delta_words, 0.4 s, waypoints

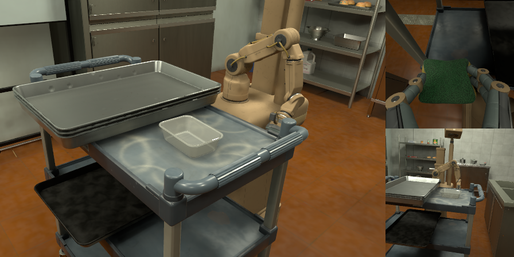R 277 594 1023, -49 65 -58, -76 0 65, 62, tips 0 -42 122, 10 32 123, -10 37 124. Camera 1343, 2 45 89, 100 -5 0

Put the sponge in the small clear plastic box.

R up 101 cw 1 close 16t500504500i500498500m500494500
